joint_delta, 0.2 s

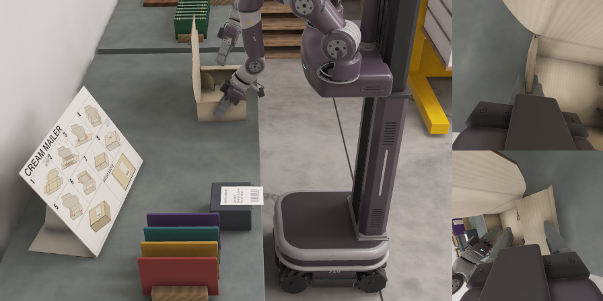R joints 17 26 32 112 -82 -39 77, 433 -157 100, 39 54 -75, -2 -81 -59, 66. L joints -19 42 20 124 17 -39 3, 437 98 38, 56 0 -83, 0 -100 0, 14. Torso joints 709. Base. Camera 356 1808 1103, 3 -81 -58, -100 -1 -3

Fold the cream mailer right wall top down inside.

R401415625492803548276497 L494503498495499504497486 T499 B500500500
